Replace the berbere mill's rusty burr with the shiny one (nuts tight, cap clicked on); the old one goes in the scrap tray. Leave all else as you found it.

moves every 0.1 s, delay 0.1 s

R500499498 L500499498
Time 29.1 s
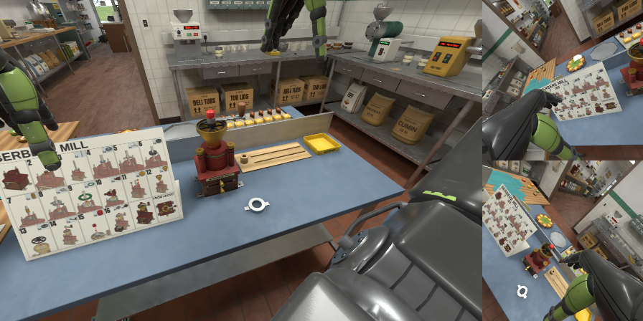C539 R525514344500600500435500576096t515488623i521606624m504606625r487607622l472604602e597512304 L437535304500600500565500424096t515512623i521394624m504394625r487393622l472396602e402515235 E460539

R500496498 L500497498
R499490499e500492500 L500490499e501491501
R499482499e500483501 L499482499e500483501
R500476498e500478500 L499476498e500477500
R500473498e499476499 L499473498e502476500
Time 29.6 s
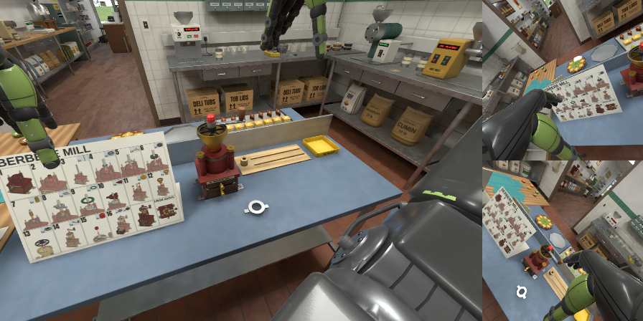C539 R525514344500600500435500576096t515488623i521606624m504606625r487607622l472604602e596512303 L437534304500600500565500424096t515512623i521394624m504394625r487393622l472396602e403516235 E460539

R500475498e499478499 L500475498e502477501
R500478498e500480500 L500479498e501479501
R500479499e500481501 L500480499e500480501
R499479499e500480501 L500479499e500480501
R499481498e501482501 L500481498e499481501
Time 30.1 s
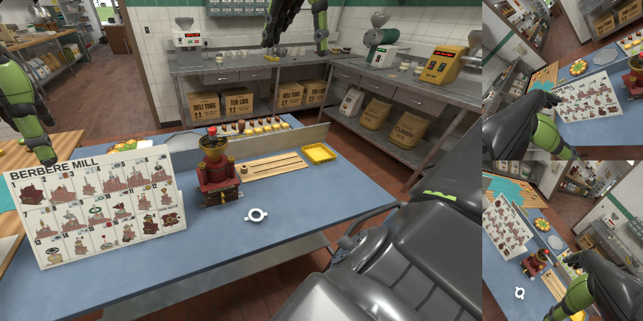C539 R525512344500600500435500576096t515488623i521606624m504606625r487607622l472604602e596511303 L437533304500600500565500424096t515512623i521394624m504394625r487393622l472396602e403515235 E460539

R500487498e503486502 L500487498e498484500
R500494498
hold
hold
hold
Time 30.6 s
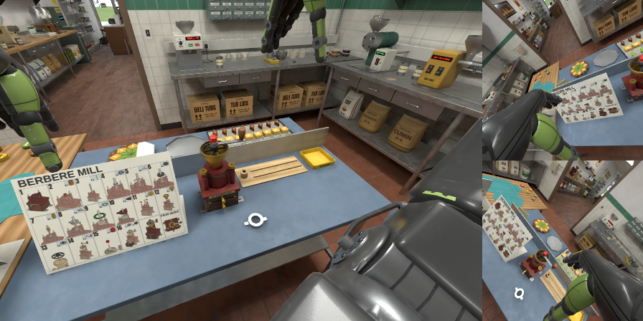C539 R525515344500600500435500576096t515488623i521606624m504606625r487607622l472604602e597512303 L438535304500600500565499424096t515512623i521394624m504394625r487393622l472396602e403515235 E460539

hold
B501499498
B506492489
B513481473
B520469457
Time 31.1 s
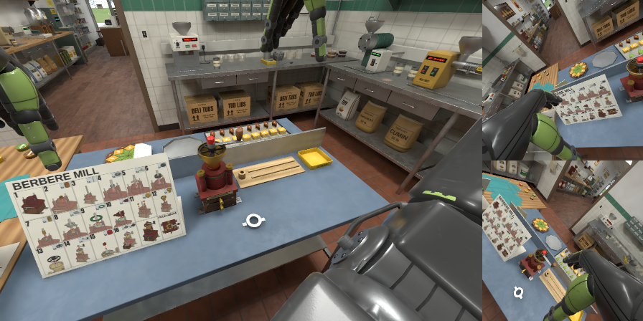C538 R525514345500600501435500576096t515488623i521606624m504606625r487607622l472604602e596512305 L438535304501600500565500424096t515512623i521394624m504394625r487393622l472396602e403515235 E460539

B526460444
B529454436
B531452433
B530454435
B526459442
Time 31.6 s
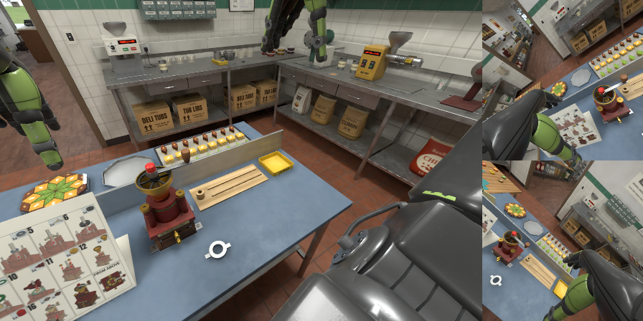C539 R525515345500600499435500576096t515488623i521606624m504606625r487607622l472604602e594512301 L438535304500600499565499424096t515512623i521394624m504394625r487393622l472396602e402515228 E460539

B521467452
B515477467
B508489484
hold
hold
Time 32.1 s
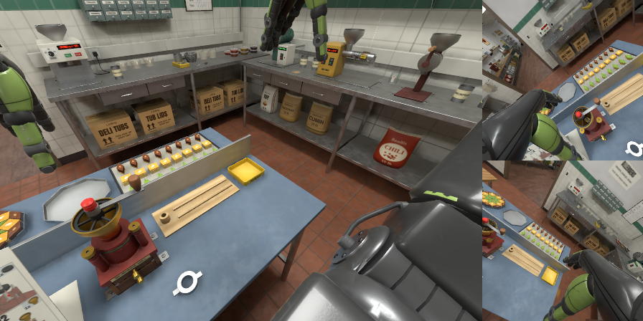C539 R524514343500600500435500576096t515488623i521606624m504606625r487607622l472604602e596511301 L437535303500600500565500424096t515512623i521394624m504394625r487393622l472396602e401514232 E460539

hold
hold
hold
hold
hold
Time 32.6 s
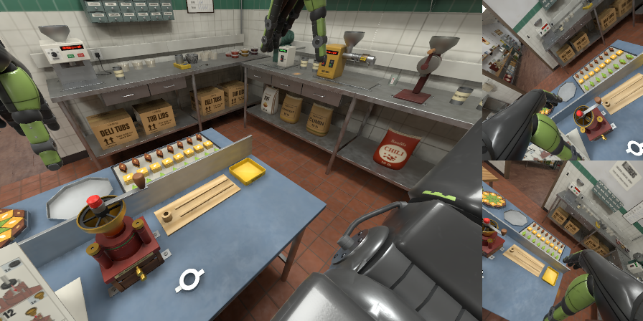C539 R525514345500600500435500576096t515488623i521606624m504606625r487607622l472604602e597512303 L438535304500600500565499424096t515512623i521394624m504394625r487393622l472396602e403515235 E460539

hold
hold
hold
E512505
R501500500 E538515
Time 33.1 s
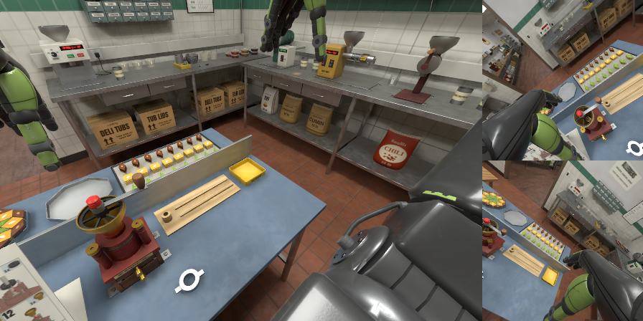C539 R525514344500600500435500576096t515488623i521606624m504606625r487607622l472604602e597511303 L438535304501600500565500424096t515512623i521394624m504394625r487393622l472396602e403515235 E460539

E572528
E601539
E616545
L499499498 E613544
E591536
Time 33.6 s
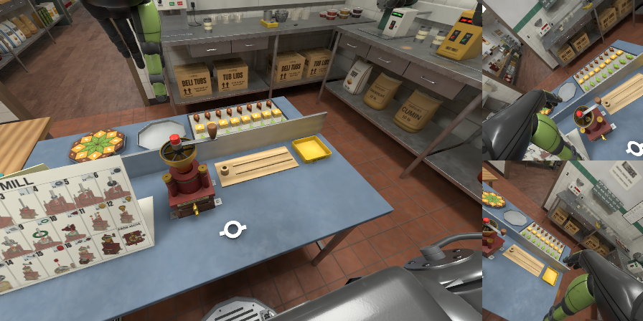C549 R573511326500600500474500597096t515488623i521606624m504606625r487607622l472604602e620508258 L477531327500600500526500403096t515512623i521394624m504394625r487393622l472396602e416511280 E485549

E557522
hold
hold
hold
hold
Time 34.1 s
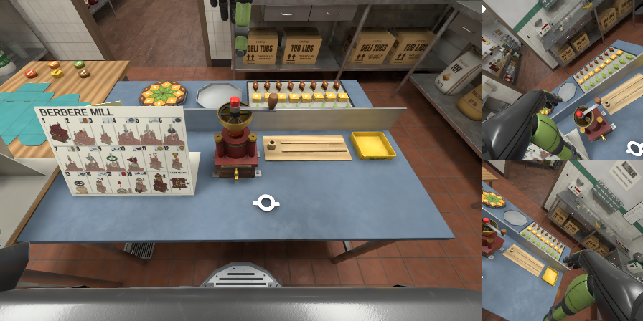C554 R596509306500600500500500600096t515488623i521606624m504606625r487607622l472604602e624506228 L503529332500600500500500400096t515512623i521394624m504394625r487393622l472396602e432509302 E500554

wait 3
R498499499500500501500
R496499500500501503500
R493500500501501506500
R489500501502502510500e502504497
R485500502502502514500e502504496
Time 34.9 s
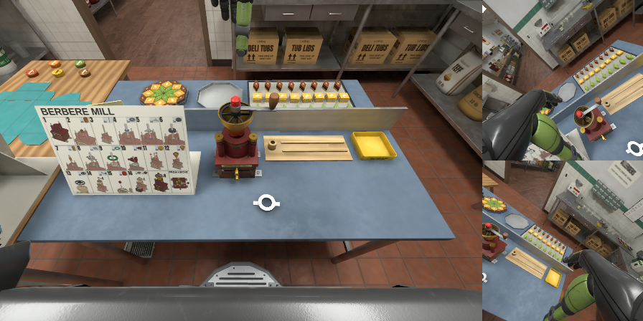C555 R594509307493600501501499600096t515488623i521606624m504606625r487607622l472604602e624506228 L503529332500600500500500400096t515512623i521394624m504394625r487393622l472396602e432509302 E500554

R482499502501503518500e503506496
R480498502501504522500e505508497
R477496503500505526500e506510496
R475493503499506530500e506511496
R474489502497506534500e506513496
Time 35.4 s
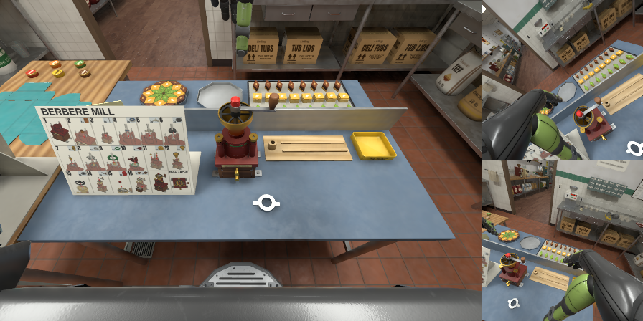C555 R582508309454589504509501600096t515488623i521606624m504606625r487607622l472604602e626510226 L503529332500600500500500400096t515512623i521394624m504394625r487393622l472396602e432509302 E500554

R475484501495507538500e506513496
R476480501493508541500e507515496
R479475502490507545500e508517498
R484470503486507549500e507517498
R492467505482506552500e507517499
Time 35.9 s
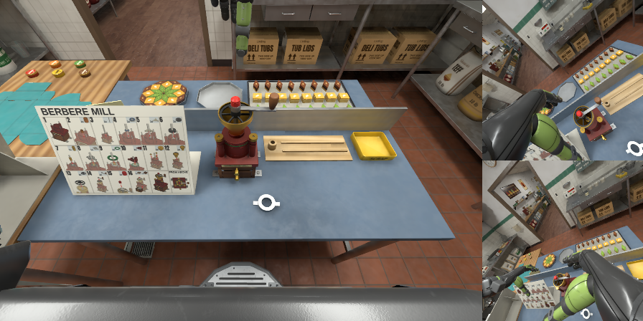C554 R568495311405532505513525596096t515488623i521606624m504606625r487607622l472604602e629517224 L503529332500600500500500400096t515512623i521394624m504394625r487393622l472396602e432509302 E500554

R500466507478505554500e508520500
R509467510475504556500e507519501
R517471514471501559500e507520501
R525478518468499561500e506519502
R531489524465497562500e506520504
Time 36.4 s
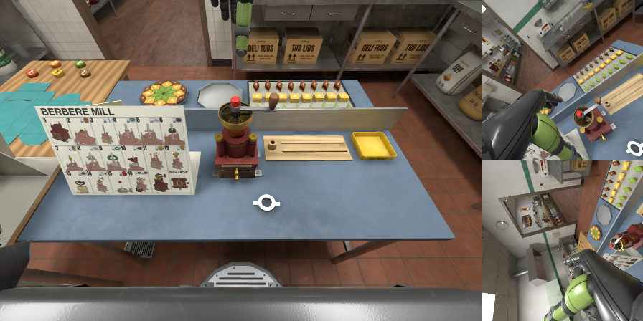C555 R573475317425437521469562573096t515488623i521606624m504606625r487607622l472604602e633527224 L503529332500600500500500400096t515512623i521394624m504394625r487393622l472396602e432509302 E500554

R534501529462494562500e506521507
R534515533460492563500
R530530535459491564500
R522544535457490563500
R512556533456490562500
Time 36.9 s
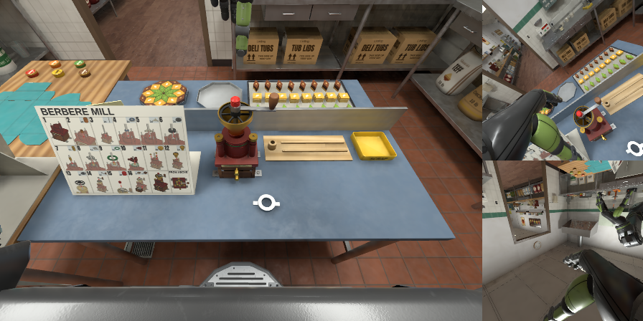C555 R595483337510435575405517527096t515488623i521606624m504606625r487607622l472604602e636537228 L503529332500600500500500400096t515512623i521394624m504394625r487393622l472396602e432509302 E500554

R501567528455491561500
R489573521454492559500
R480575513453495556500
R476572505453499551500
R478560500458503542500
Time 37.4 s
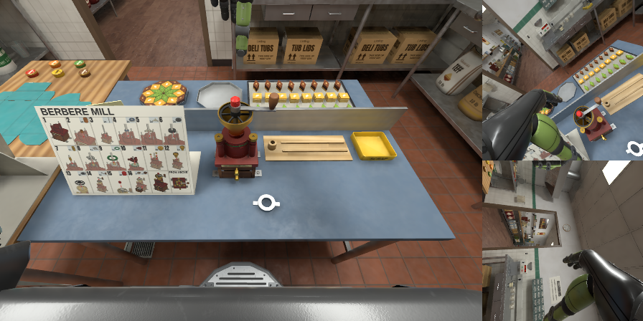C555 R592526350516539591430440538096t515488623i521606624m504606625r487607622l472604602e637545235 L503529332500600500500500400096t515512623i521394624m504394625r487393622l472396602e432509302 E500554

R485542499465506530500e498511525
R492526500471508520500e498505525 Le501499500
R496515500476509513500e496500524
R497511498476511511500e496496526 Le501500499
R496508496479510507500e494493524
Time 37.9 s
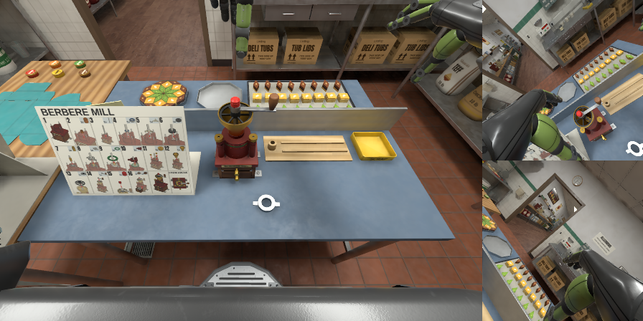C555 R586547349496585552466450580096t515488623i521606624m504606625r487607622l472604602e636549247 L503529332500600500500500400096t515512623i521394624m504394625r487393622l472396602e432509302 E500554

R496505494482509504500e495493520
R496502492483508503500e495491518
R497500491484508502500e495491517
R497499490486508501500e494489516
R497498490488507500500e495488512
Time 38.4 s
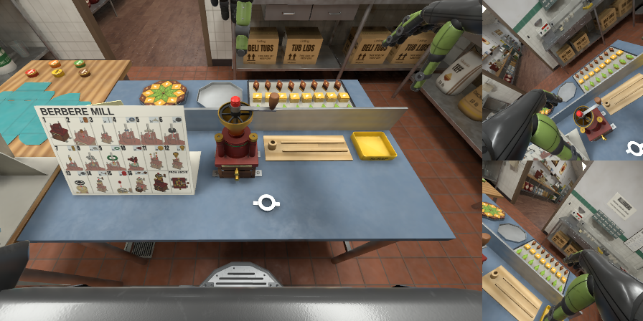C555 R585550344496597522484477596096t515488623i521606624m504606625r487607622l472604602e634544257 L503529332500600500500500400096t515512623i521394624m504394625r487393622l472396602e432508302 E500554

R498496490489507499500e495488511
R499495491491506499500e495490510
R499495491492505499500e496492508
R500496492493505499500e497493506
R499496493495504499500e498493503
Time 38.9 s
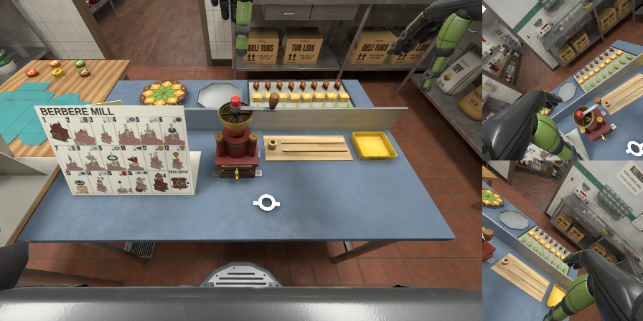C555 R585548339498600504496496600096t515488623i521606624m504606625r487607622l472604602e631538263 L503529332500600500500500400096t515512623i521394624m504394625r487393622l472396602e432508301 E500554

R499497495497503499500
R499498497
R499498498499500499500
hold
hold
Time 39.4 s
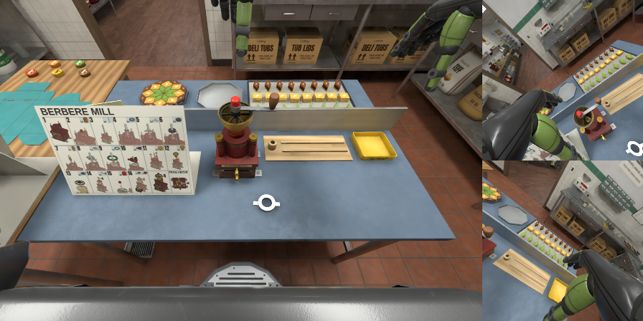C555 R585548337500600500499500600096t515488623i521606624m504606625r487607622l472604602e630536264 L503529332500600500500500400096t515512623i521394624m504394625r487393622l472396602e432508302 E500554

hold
hold
R498498498
hold
R498498498
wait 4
Ri501500500m501500500r500484501l500495502
Ri502500500r500456492l502471507
Rm502500500r502437465l506442492
Ri502500500r503451448l507441464
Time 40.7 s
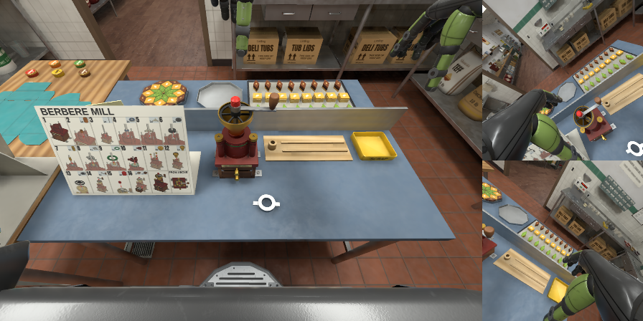C555 R585548337500600500499500600096t515488623i522605624m505606625r487576619l473587608e630536264 L503529332500600500500500400096t515512623i521394624m504394625r487393622l472396602e432508301 E500554

Rr502477457l505465455
Rl501492465
Rl500500488
R497499499t500503501i500496501m500496500r500501495l501501494 L497500498
R483501502t500512501i500485501m500488500 L485507499e484500495
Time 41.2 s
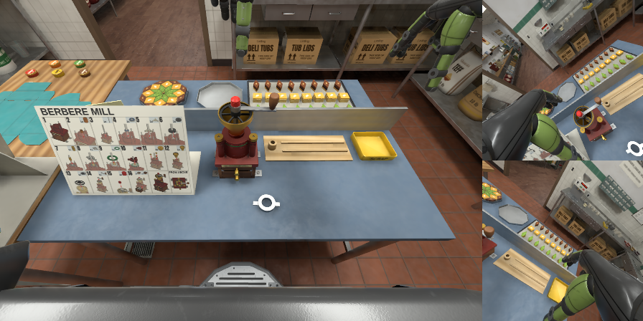C555 R585548337500600500499500600096t515488623i524605624m506606625r490539570l478539562e630536264 L503529332500600500500500400096t515512623i521394624m504394625r487393622l472396602e432508301 E500554

R466503506m500488500 L468516501e465498487
R452505508t500513500i500489500m500488500 L455521502e455505486
R446506509t500511500i500489500m500488500 L451524502e455515488
R447507509t500513500i500488500m500488500 L451526502
R449507509t500513500i500489500m500488500 L453525501
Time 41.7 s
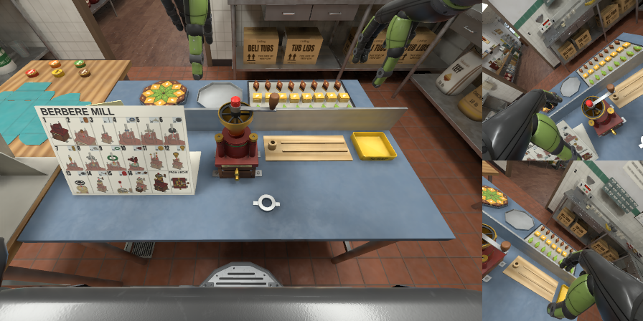C555 R564551341500600500499500600066t515505624i524585626m506588625r490540566l479540559e624532276 L484540333500600500500500400096t515512623i521394624m504394625r487393622l472396602e414511296 E500554

R450507509t500510500i500498500m500496500 L454524501
R450508508t500501500i500498500m500498500e468490531 L454525501
R449508508t500505499i500495499m500496499e465490529 L453525501
R448508509t502523495i499485498m500486497r500500498l500500498 L453525502
R449510509t500504500i500498500m500498500r501500500l500499500 L453525502
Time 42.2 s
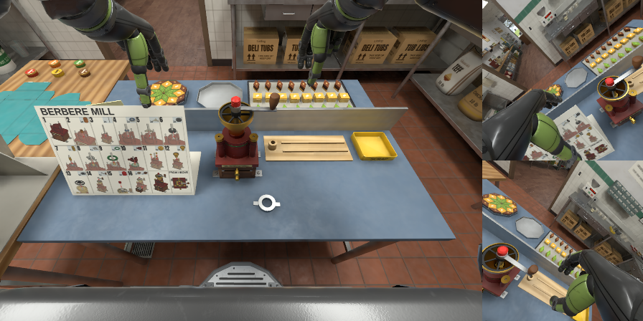C555 R536555347500600500499500600045t515517624i524576625m506578625r490540566l479540559e608527293 L459554334500600500500500400096t515512623i521394624m504394625r487393622l472396602e391526285 E500554

R450511509t499495501i500504501m500502501r500500501 L453525502
R451513509t499487502r500500501 L456524501
R453515508i500504500l500500501e458500519 L461521501
R460520507 L475513500
R468523506 L492504499
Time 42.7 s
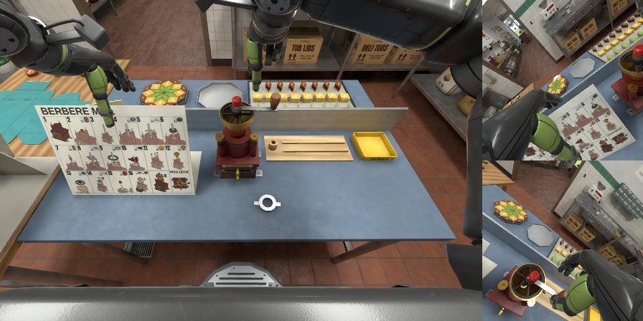C555 R510563352500600499499501600045t515517624i524577626m506577625r490540566l479539559e586527306 L436567336500600500501500400096t515512623i521394624m504394625r487393622l472396602e378539268 E500554

R482518503
R495506501
L502498499
hold
hold
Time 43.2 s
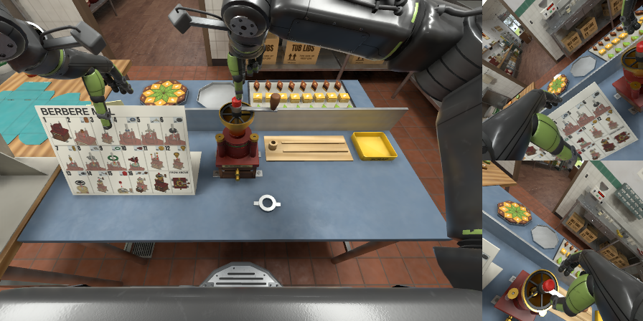C555 R502569354500600500499500600046t515517624i524577625m506577625r490540566l479539560e577530309 L435568336500600500500500400096t515512623i521394624m504394625r487393622l472396602e376540266 E500554

hold
R502499499
R503499499 L502498498
hold
hold
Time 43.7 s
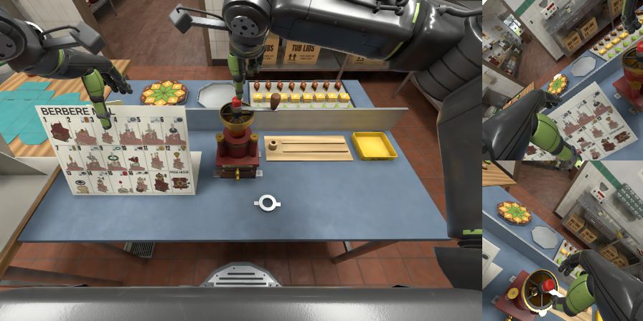C555 R503569354500600500499500600046t515517624i524577625m506577625r490540566l479539560e578530309 L435568336500600500501500400096t515512623i521394624m504394625r487393622l472396602e377540266 E500554

L502498499
hold
R500503499t500506500i500495500m500495500
R498513499
R497522499i500495500m500495500
R499523499t500504500i500495500m500495500 L501499499
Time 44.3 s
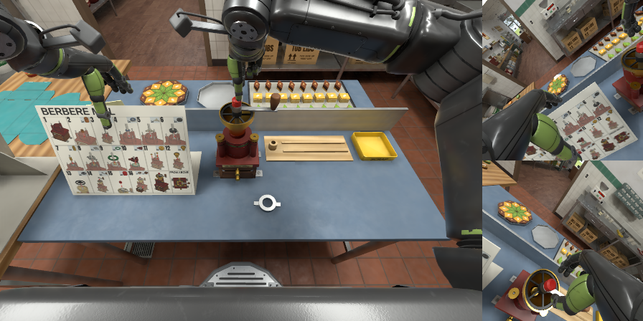C555 R502572354500600500499500600038t515520624i524574625m506574625r490540566l479539560e577531310 L435567336500600500501500400096t515512623i521394624m504394625r487393622l472396602e377540266 E500554

R501517499t500503500i500495500m500495500
R501508499t500503500i500495500m500495500
Rt500503500i500495500m500495500
Rt500504500i500495500m500495500
Ri500495500m500495500
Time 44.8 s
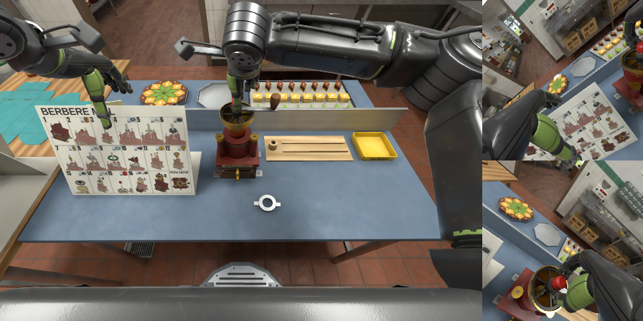C555 R501580354500600500499500600026t515525624i524567625m506567625r490540566l479539560e577535311 L435567336500600500501500400096t515512623i521394624m504394625r487393622l472396602e377540266 E500554

Rt500504500i500497500m500495500
Rt500504500i500501500m500495500
Rt500499500i500501500m500497500
Rt500509498i499493498m500496498r500500499l500500499
Rt501519494i498488497m500491495r500500497l501500497
hold
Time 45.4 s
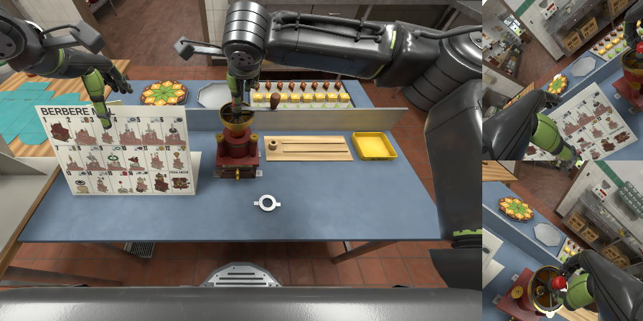C555 R501580354500600500499500600020t515528625i524565626m506562626r490540566l479539560e577535311 L435567336500600500501500400096t515512623i521394624m504394625r487393622l472396602e377540266 E500554

R501496499t502521493i498489497m500490496r500500497l501501497
R501490499t503521493i499488496r500500497l501501497e498492499
R501481496t503523492i498487495m499490495r500500497
R502472490t503524491i498486495m499489494r500500497l500500498
R503476480500498500500r500500497l500500498
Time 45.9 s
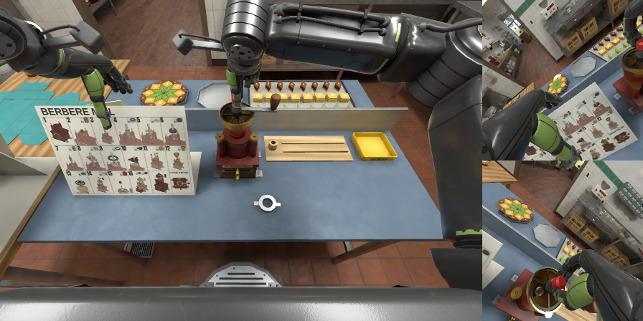C555 R501576354500600500499500600016t515530624i524562626m506560625r490540561l479540555e577532310 L435568336500600500500500400096t515512623i521394624m504394625r487393622l472396602e376540266 E500554

R504492464500495500500t504525490l500500498
R505509454500494500500t504527490i498485495m500489495r500501497l500501498
R505521451500493500500t504528488i497484494m500488494e512505497
R504528454499492499500t504528489l500501499
R503534458499491499500r499501499l500501499
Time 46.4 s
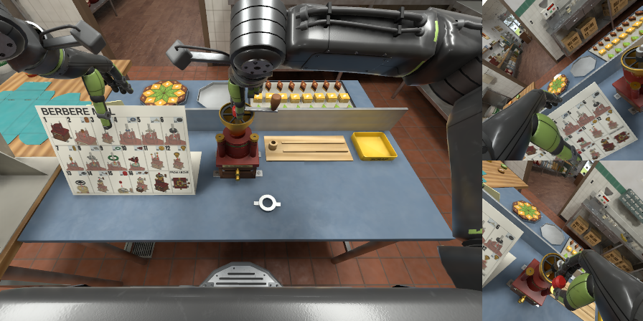C555 R503575335500600501491499600015t515531624i524563626m506560625r490541557l479540552e583531308 L435567336500600500500500400096t515512623i521394624m504394625r487393622l472396602e377540266 E500554

R503538462499491500500
R503542466500491500500
R503545470500491500500r500502499
R503547475499490500500e502528501
R503549479499491500500e503528501
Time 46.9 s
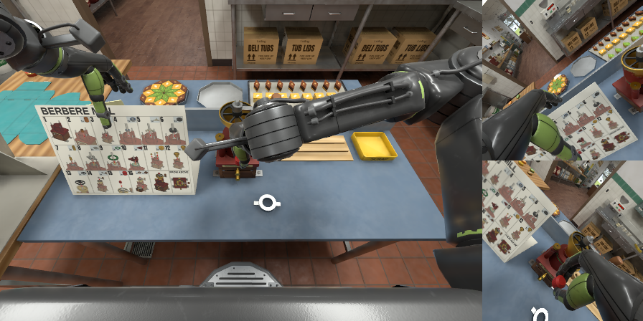C555 R504596316500600501474499597015t515531624i523563626m506560625r490542556l478541551e585542309 L435567336500600500501500400096t515512623i521394624m504394625r487393622l472396602e377540266 E500554

R503550483500491500500
R502551486500491500500
R502553489500492500500e503534496
R502552492500492500500e504532494
R502551495500493500500e503530493
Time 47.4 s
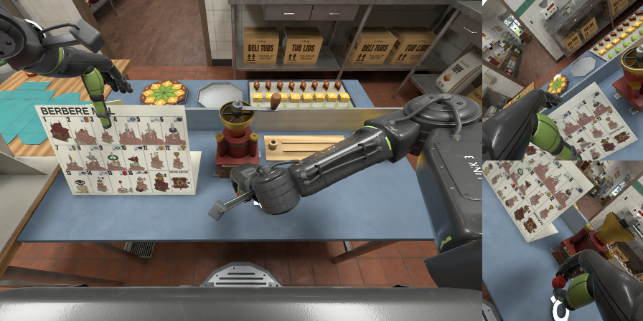C555 R505624307501600500458500591015t515531624i523563626m506560625r490543556l478541551e587560309 L435567336500600500500500400096t515512623i521394624m504394625r487393622l472396602e377540266 E500554

R502547496500494501500e501526493
R501538497501496501500
R501528499501498500500
R501519499
R501512499
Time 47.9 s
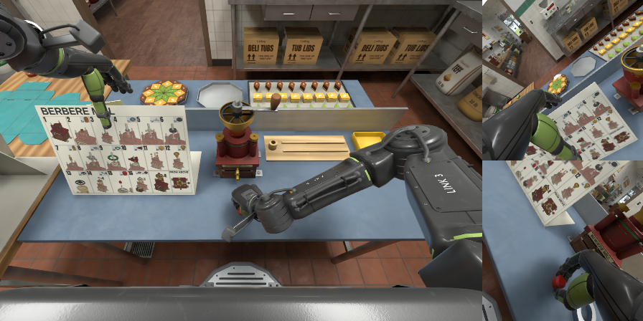C555 R505648306500600500450500586015t515531624i523563626m506560625r490543556l478541551e587573305 L435567336500600500501500400096t515512623i521394624m504394625r487393622l472396602e376540266 E500554

R502505499
R502505499
hold
hold
Rt502518494i499490497m499493497
